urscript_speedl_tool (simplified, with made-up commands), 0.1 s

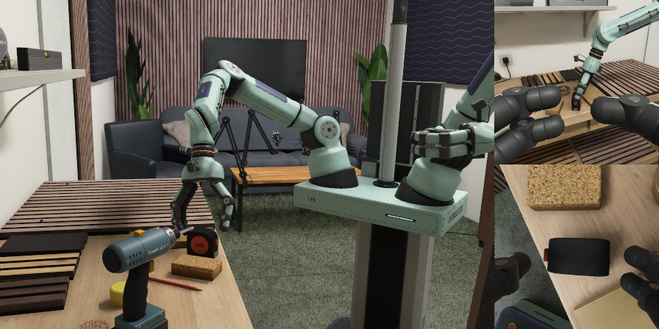R -105 404 1154, 5 91 -41, -93 19 32, 92, tips 0 -58 177, 15 57 178, -15 58 178. L 380 161 1063, -98 10 17, 17 -3 99, 24, tips 0 24 158, 15 -23 160, -15 -23 160. Camera 481, 0 20 98, 100 -2 0

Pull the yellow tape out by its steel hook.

right: speedl(in_tool([-0.001, -0.003, 0.059, 0.00, 0.00, 0.00]), a=5)
right: rq_move(106)
right: set_thumb([0.000, -0.022, 0.000])
right: set_index([0.000, 0.010, -0.002])
right: set_middle([0.000, 0.020, 0.000])
left: speedl(in_tool([0.000, 0.000, 0.000, 0.00, 0.00, 0.00]), a=5)
left: rq_move(214)
left: set_thumb([0.000, 0.000, 0.000])
left: set_index([0.000, 0.000, 0.000])
left: set_middle([0.000, 0.000, 0.000])
